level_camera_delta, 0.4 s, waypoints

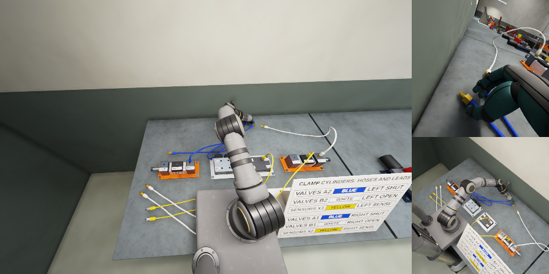R 272 670 612, 26 89 37, 94 -15 -30, 23, tips 13 21 104, 20 57 106, 5 57 105. Base. Camera 1544, 0 81 59, 100 0 0

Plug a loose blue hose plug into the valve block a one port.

R501513501501500500501t500499500i500500500m500500501 B500500500
